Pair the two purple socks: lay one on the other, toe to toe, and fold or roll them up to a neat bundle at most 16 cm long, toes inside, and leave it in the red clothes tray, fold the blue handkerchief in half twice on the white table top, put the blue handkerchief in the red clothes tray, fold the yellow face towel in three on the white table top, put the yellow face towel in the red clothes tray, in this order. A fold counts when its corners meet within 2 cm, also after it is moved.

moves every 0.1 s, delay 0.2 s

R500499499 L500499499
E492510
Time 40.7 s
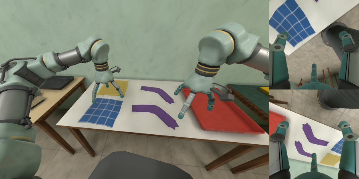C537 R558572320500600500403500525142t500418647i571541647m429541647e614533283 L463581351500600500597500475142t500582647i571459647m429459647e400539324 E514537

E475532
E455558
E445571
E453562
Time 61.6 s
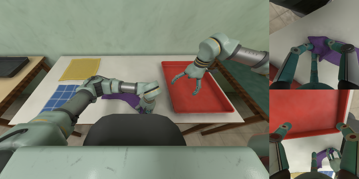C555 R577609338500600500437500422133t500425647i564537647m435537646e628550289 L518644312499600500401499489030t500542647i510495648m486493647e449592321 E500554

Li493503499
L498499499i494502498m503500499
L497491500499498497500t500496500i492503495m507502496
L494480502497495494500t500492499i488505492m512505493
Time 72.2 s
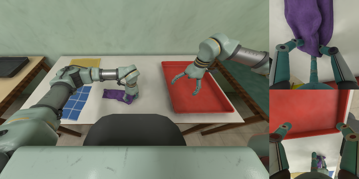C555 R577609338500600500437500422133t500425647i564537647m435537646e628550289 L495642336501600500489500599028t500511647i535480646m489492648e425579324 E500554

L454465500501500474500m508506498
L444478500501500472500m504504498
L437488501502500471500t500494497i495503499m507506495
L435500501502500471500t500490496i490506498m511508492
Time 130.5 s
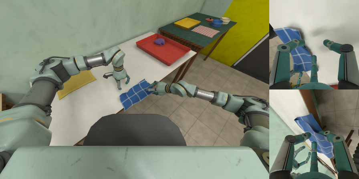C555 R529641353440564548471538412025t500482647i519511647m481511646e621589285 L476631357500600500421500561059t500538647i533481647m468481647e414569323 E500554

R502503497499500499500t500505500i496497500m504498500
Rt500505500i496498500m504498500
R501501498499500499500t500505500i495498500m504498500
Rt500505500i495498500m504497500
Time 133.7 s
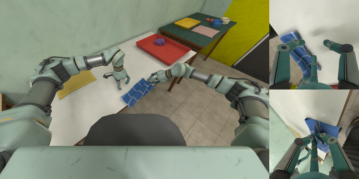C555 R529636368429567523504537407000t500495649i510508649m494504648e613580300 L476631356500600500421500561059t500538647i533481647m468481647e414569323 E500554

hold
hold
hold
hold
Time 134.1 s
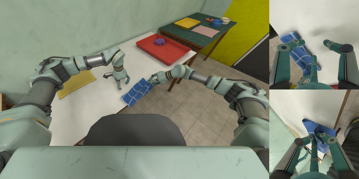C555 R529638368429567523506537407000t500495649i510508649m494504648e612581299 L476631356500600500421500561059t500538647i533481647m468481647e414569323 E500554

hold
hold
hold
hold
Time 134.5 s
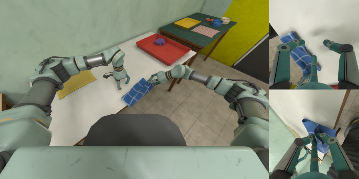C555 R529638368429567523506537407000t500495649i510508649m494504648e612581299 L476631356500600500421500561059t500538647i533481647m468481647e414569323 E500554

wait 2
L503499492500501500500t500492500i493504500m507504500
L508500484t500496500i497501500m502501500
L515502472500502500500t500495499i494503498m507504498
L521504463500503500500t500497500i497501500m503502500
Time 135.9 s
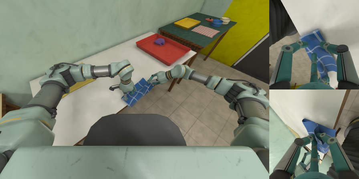C555 R529638368429567523506537407000t500495649i510508649m494504648e612581299 L488636336500600500424500565036t500526646i523487646m478487646e418576323 E500554

L499499499t500501500i500500501m499500500
Lt500503501i503498502m495497502
L500503498t500499501i500500502m500500502
L501511497t500497501i497501501m502501501
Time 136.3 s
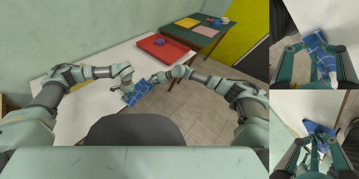C555 R529638368429567523506537407000t500495649i510508649m494504648e612581299 L488637335500600500424500565025t500522645i518490644m484491644e419576323 E500554

L502518496i496502500m504502500
L501522496t500496500i496503500m504502500
L500519497t500495500i496503500m504502500
Li496503500m504502500
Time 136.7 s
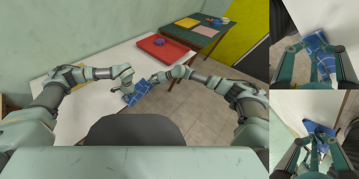C555 R529638368429567523506537407000t500495649i510508649m494504648e612581299 L489640335500600500424500565025t500521646i517490647m483490646e419579322 E500554

Lt500496500i495502500m504502500
Lt500495500i495502500m504502500
Li495502500m504503500
Lt500495500i495503500m504503500
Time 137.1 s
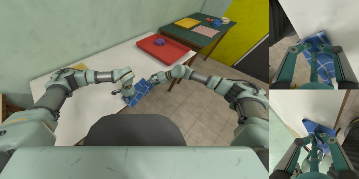C555 R529638368429567523506537407000t500495649i510508649m494504648e612581299 L489645334500600500424500565015t500516646i513493647m487493647e420581322 E500554

Lt500495500i495503500m504503500
Lt500495500i495503500m505502500
Lt500495500i495503500m505502500
Lt500495500i494503499m505503499
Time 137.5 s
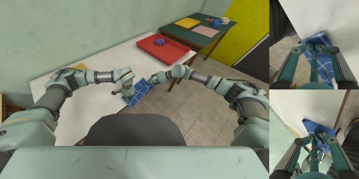C555 R529638368429567523506537407000t500495649i510508649m494504648e612581300 L489645334500600500424500565005t500511646i509495647m491495647e420581322 E500554

Lt500495500i494504499m506503499
Lt500493499i493504498m507504498
Li495503498m505503498
L500500500t500493496i491506495m508505495
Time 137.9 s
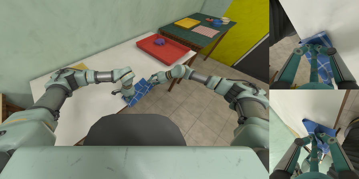C555 R529637368429567523506537407000t500495649i510508649m494504648e612581300 L489644334500600500424500565000t500507648i506496649m494496648e420581322 E500554

Lt500489494i486508492m513508492
Lt500487493i483510490m516510490
L499500499
hold
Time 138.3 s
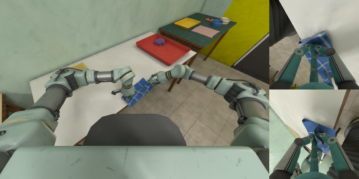C555 R529638368429567523506537407000t500495649i510508649m494504648e612581300 L489644334500600500424500565000t500506648i506496649m494496648e420581322 E500554

hold
Li484510489
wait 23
L495500502
L491500505
L487500508
L487500508
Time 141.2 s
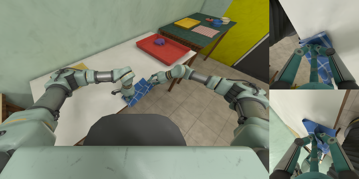C555 R529638368429567523506537407000t500495649i510508649m494504648e612581300 L488644335500600500424500565000t500506648i505496649m494496649e419581322 E500554

L490500506
hold
hold
hold
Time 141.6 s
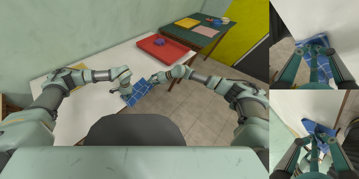C555 R529638368429567523506537407000t500495649i510508649m494504648e612581300 L485644337500600500424500565000t500506648i505496649m494496649e417580321 E500554

hold
R494491499500501500500
R488483500500502500500e497489508
R480473501500504500500
R475469503500504500500
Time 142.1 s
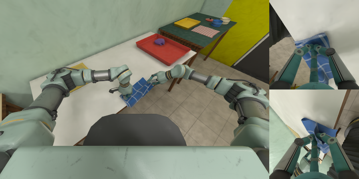C555 R528637368429567523505537407000t500495649i510508649m494504648e612581300 L485644337500600500424500565000t500506648i505496649m494496649e416580321 E500554

R470470506500505500500
R470476509500504500500
R480491508
R493506503
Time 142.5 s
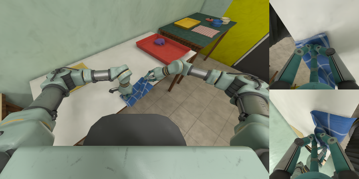C555 R519627370430567527500537407000t500495649i510508649m495504648e609575305 L485644337500600500424500565000t500506648i505496649m494496649e416580321 E500554

R508519497
R516524493500499500500
R521525490
R521523489500498500500
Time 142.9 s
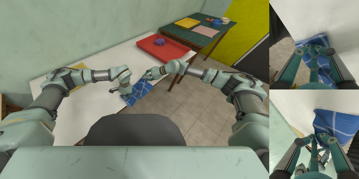C555 R519631370431567527499537407000t500495649i510508649m495504648e609577305 L485644337500600500424500565000t500506648i505496649m494496649e416580321 E500554

R520521488
R519519488
R518518489
R516516489
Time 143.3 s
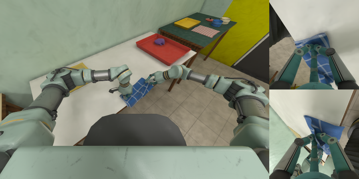C555 R525637368430567526501537407000t500495649i510508649m495504648e611580301 L485644337500600500424500565000t500506648i505497649m494496649e416580321 E500554

R510510493
R505505495
hold
hold
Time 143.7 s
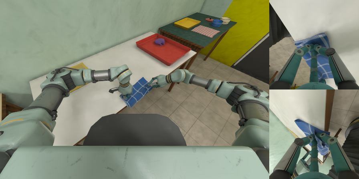C555 R530642365430567526501537407000t500495649i510508649m494504648e614583297 L485644337500600500424500565000t500506648i505497649m494496649e416580321 E500554

hold
R499499499i485489491m512492492
Rt500498499i498497497m499499498 Lt500496496i493505494m507504494
R498498499t500465504i526513503m470516504 Lt500515499i511494498m489494498
R498497499t500439499i548526499m453526502 Lt500528499i525486498m476486498
R498496499i553529498m449529498 Lt500524499i526485499m474485499
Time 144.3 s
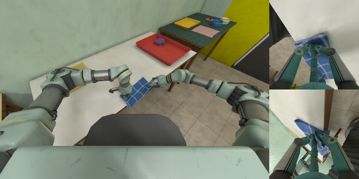C555 R531643365430567526501537407002t500493649i510507648m493504647e614583297 L485644337500600500424500565000t500507648i506496648m494496648e416580321 E500554

R500500498t500464494i557531493m466520495 Lt500519499
R503504496i557531489
R506505494i559533485 Lt500505500
R511506490i561533481
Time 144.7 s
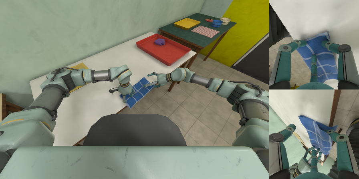C555 R530639366430566527501538408096t500433648i530518647m443533648e615582298 L485644338500600500424500565054t500535646i530483647m469482646e417580322 E500554

R516507486i559533481
R519509483499500500500i556531480
R516496485501500502500i498499502
R517493482501500502500i479488511
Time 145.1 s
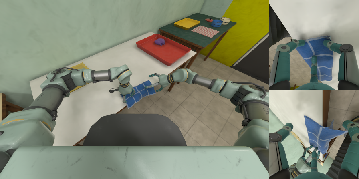C555 R533640363431567526501537407142t500429647i583548636m439535646e616581296 L485644338500600500424500565059t500537646i533481646m467481646e417580321 E500554

R517492481501500502500i476487512 L498496498
R516493483501500502500i483491507 L498488498
R514495484 L497478500
R508496483501500502500 L490466507
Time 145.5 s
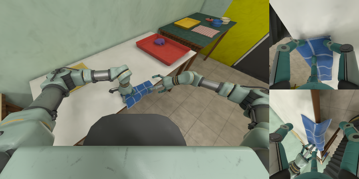C555 R538639357429565527500538407130t500429647i567538645m439535646e622580289 L485644337500600500424500565059t500537646i533481646m467481646e416580321 E500554

R503497480501500503500 L478460515500501500500
R495498476501500504500 L464465525500503500500
R489499473501500504500 L452476532500504500500
R483501471502500504500 L445485538500504500500
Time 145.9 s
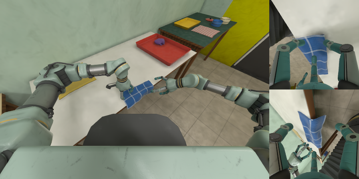C555 R541638352427563527499539408126t500429647i562536647m439535646e626579284 L481634340500600500424500565060t500537646i533481646m467481646e414574322 E500554

R479502471502500504500 L442490540500503500500
R474503472502500504500 L443491541500503500500
R470504472501500503500 L445491538500504500500
R465505470501500503500 L453492532
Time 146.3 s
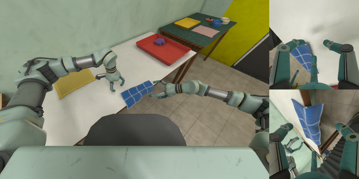C555 R535639342424559529497541409126t500429647i562536647m439535646e628581279 L462628355500600500427500569060t500537646i533481646m467481646e401565318 E500554

R460505467501499503500 L463493525501503500500
R457506466501499504500 L477496515
R456506466501500504500
R459506468
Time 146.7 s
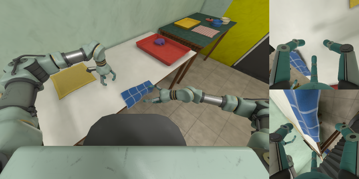C555 R523641332422556529496541409126t500429647i562536647m439535646e626587279 L449626364500600500430500571060t500537646i533481646m467481646e397562316 E500554

R463506472501501503500e481537493
R470506478
R476507484502500503500
R483507491
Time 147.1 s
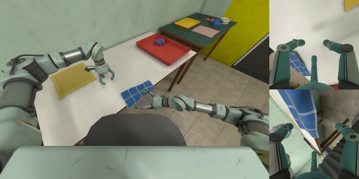C555 R512643324421553529494542409126t500429647i562536647m439535646e621597277 L448626365500600500430500571060t500537646i533481646m467481646e396562316 E500554

R488508497
R490507502501500501500
R492507505
R494505504500500501500
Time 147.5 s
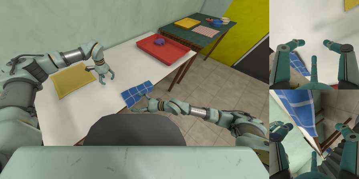C555 R506646321420551530494543410126t500429647i562536647m439535646e617604275 L448626365500600500430500571060t500537646i533481646m467481646e397562316 E500554

R497502502500500501500
R499500500
hold
hold
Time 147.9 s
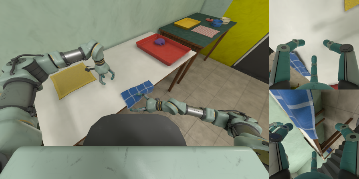C555 R504647323419550530493543410126t500429647i562536647m439535646e615606276 L448626365500600500430500571060t500537646i533481646m467481646e397562316 E500554

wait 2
R505499506500505500500t500497500i503502500m496502500 L510499500500502500500
R512499514500511500500 L521500501500504500500
R520500525500519500500t500497500 L539502502500508500500
R523500533500523500500e489529467 L553504503500510500500
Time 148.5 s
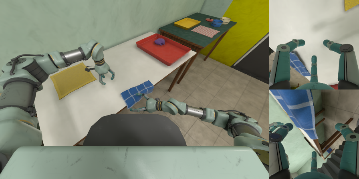C555 R504647323419550531492543410127t500428647i562536647m438536646e615606276 L448626365500600500430500572060t500537646i533481646m467481646e397562316 E500554

R516501537500522500500e479533474 L563505504500512500500
R504501537500517500500e473530489 L567505505500513500500
R491500533 L566506506500513500500
R483499529 L563507507500512500500
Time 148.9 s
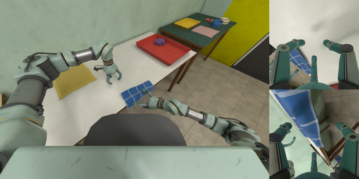C555 R511648333428550548473543414134t500425647i565538646m435537646e612614267 L463628366500600500438500578060t500537646i533481646m467481646e408563322 E500554

R480498525 L558508509501509500500
R481499520 L551509511501507500500
R486499513 L542509512
L532508511
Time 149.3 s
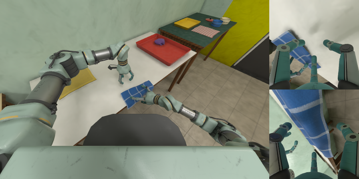C555 R507648345432550553466543416134t500425647i565538646m435537646e602620272 L486631369500600500450500586060t500537646i533481646m467481646e431565328 E500554

L519505507
L509502503
L502500500
hold
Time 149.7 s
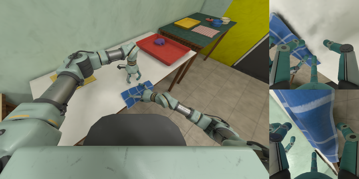C555 R504648347432550553466543416134t500425647i565538646m435537646e600620274 L496634372500600500452500588060t500537646i533481646m467481646e442566329 E500554

hold
R500497499500500499500t500509500i493495500m508495500
R501495498t500513500i489494500m511494500
R502493498499500498500i490494500m511494500
R502492497499500498500t500507500i490494500m511494500
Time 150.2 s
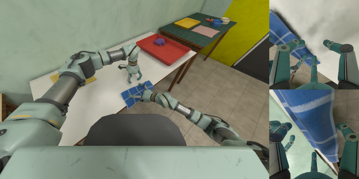C555 R504648347432550553466543416125t500430647i561535647m439535646e600620274 L497634372500600500452500588060t500537646i533481646m467481646e442566329 E500554

R504490495498500498500i489494500m511494500
R505490492499500498500t500504500i489494500m511494500
R507488491499500498500t500505500i489494500m510494500
R508488490499500498500t500508500i496497500m505497500
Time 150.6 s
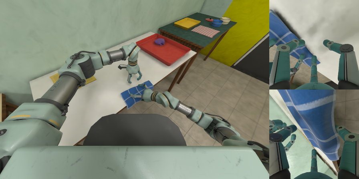C555 R505646346433553553467542416098t500439647i548528647m452527646e602619274 L497634372500600500452500588060t500537646i533481646m467481646e442566329 E500554

R507486492499500498500t500509500i501500500m504497500 L501499496
R505485494498500498500t500509500i502501500m502499500 L503500494
R503484496498500498500t500499500i499499500m501499500 L505501491
R503484497498500498500t500501499i490495499m507496499 L506502491
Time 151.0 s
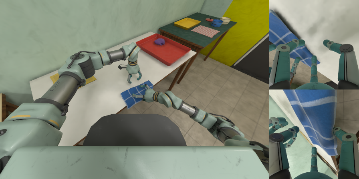C555 R508643344434555552468542415083t500449647i544525647m460523646e605617274 L497634372500600500452500588060t500537646i533481646m467481646e442566329 E500554

R502485497499500498500t500503500i497498500m501500500e504490511 L507502490
R501486498499500498500i497498500 L507501490
R500489499499500498500t500501500i499499500m500500501 L506501490
R500492499499500498500t500503499i493496499m507496499 L506501490
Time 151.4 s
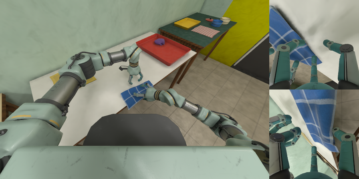C555 R509638343435557551468541414075t500450646i539522646m464521646e606615276 L499635370500600500452500588060t500537646i533481646m467481646e442567329 E500554

R500496499498500498500t500502500i499500500m499500500 L506502491
R500498499i501501500 L506501491
R500499500499500498500 L504501493
hold
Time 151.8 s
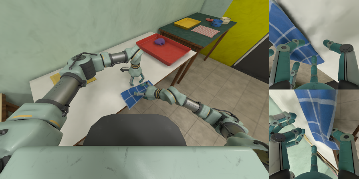C555 R509636343437559550469540414068t500454646i536521646m466520646e607612279 L501636367500600500452500588060t500537646i533481646m467481646e442568329 E500554

hold
hold
hold
hold
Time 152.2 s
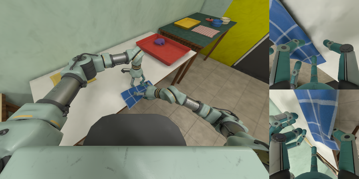C555 R509636343438560550470540413073t500455647i538522646m461522646e606612280 L502636366500600500452500588060t500537646i533481646m467481646e443568329 E500554

L499498499
hold
hold
hold
R500500498t500505500i496498500m504498500 L504507493t500496500i496502500m504502500
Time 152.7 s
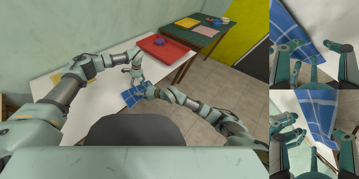C555 R509636343438560550470540414073t500455647i538522646m461522646e606612280 L502636366500600500452500588060t500537646i533481646m467481646e443568329 E500554

R501502497 L508515488
R501503497499500499500t500505500i496498500m504498500 L510524486t500496500i496502500e508522495
R501502498t500505500i496498500m504498500 L508525488t500496500i496502500m504502500
R501502498t500505500i496498500m504498500 L505519492t500496500i496502500m504502500
R501502498499500499500t500505500i496497500m504498500 Lt500496500i496502500m504502500
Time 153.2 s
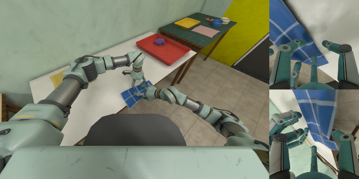C555 R510637343438561550470540413065t500460647i535521646m465520646e607612279 L504640363500600500452500588052t500534646i529483646m470483646e444571328 E500554

R501503497t500505500i496497500m504498500 Lt500496500i496502500m504502500
R501503498499500499500t500505500i496498500m504498500 Lt500496500i501499500
R501503498499500499500t500505500i496498500m504498500 Lt500496500m503502500
R501503498499500498500t500505500i496498500m504498500 L499502499t500496500m503502500
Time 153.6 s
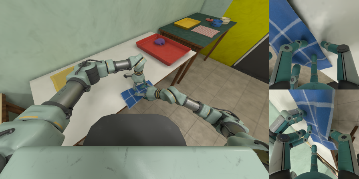C555 R510638342438562549470539413055t500466647i531518646m469518646e607612279 L506645362500600500452500588043t500529646i526486646m474485646e445575327 E500554

R501503498t500505500i496498500m504498500 Lt500496501m503502501
R501503498t500505500i497498500m504497500 L498501498t500496501m503502501
R501503497t500505500i497498500m504497500 Lt500495500m503502501
R501503497499500499500t500505500i497498500m504497500 L497502498t500494500m504502500
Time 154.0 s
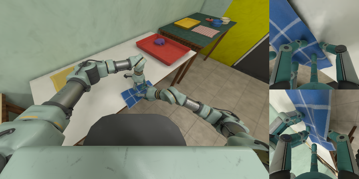C555 R511639342439563548471539413044t500472647i526516646m473516646e607612279 L506645362500600500452500588039t500524646i527486646m476486646e445575327 E500554

R502503497t500505500i497498500m504498500 L498502498t500494500m505502500
R502503497499500498500t500505500i497498500m504498500 Lt500495500m505502500
R502503497t500505500i497498500m504498500 Lt500494500m504502500
R502503497t500505500i497498500m504498500 L498502497t500494500m504502500
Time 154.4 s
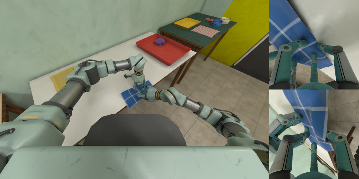C555 R512641341440564548471538412034t500478647i523514646m478513646e607612279 L506644361501600500452500588033t500517647i528485646m479488647e445575327 E500554

R501503498499500499500t500505500i497498500m504498500 Lt500494500m504502500
R501503498499500499500t500505500i496498500m504498500 L498501497t500494499m504502500
R501502498t500505500i496498500m504498500 Lt500493499m504503500
R501501498499500499500t500505500i496498500m504497500 Lt500494499m504503500
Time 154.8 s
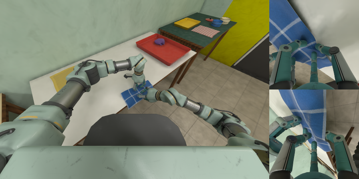C555 R513642341441565547472538412024t500484647i520511646m482510646e608612278 L506644361500600501452500588027t500512647i528485646m482490647e445575327 E500554

Rt500505500i496498500m504497500 Lt500494499m504503500
R500500498499500498500t500505500i496498500m504497500 L498501498t500494499m504503500
R499500499t500505500i496498500m504498500 L498501498t500495500m504503500
Rt500505500i496497500m505498500 Lt500496500m504503500
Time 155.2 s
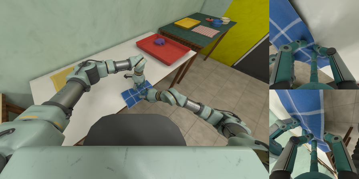C555 R513643340441566546472537411012t500491647i515509646m487507647e608611278 L507644361500600500452500588019t500505647i528484646m487492646e445575327 E500554

R498499500500500499500t500506500i496497500m505498500 L498501498t500499500m505503500
R499499500499500499500t500505500i496497500m505497500 Lt500495497i496502499m505503497
Ri495497500m505496499 L498501498t500491495i491505498m509506495
Ri494496499m506496499 Lt500488493i488507496m513508492
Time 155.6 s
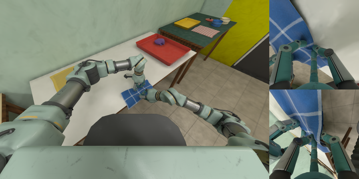C555 R513643340442567546472537411003t500495647i512507647m491506647e608611279 L507644361500600501452500588017t500503648i528484646m488492648e445575327 E500554

Rt500504498i494495499m507496499 Lt500489494
Ri498498498m508495498 Li494503498
Rt500507496i493496496m507496496
Rt500511494i488493493m511493492 Lt500489494
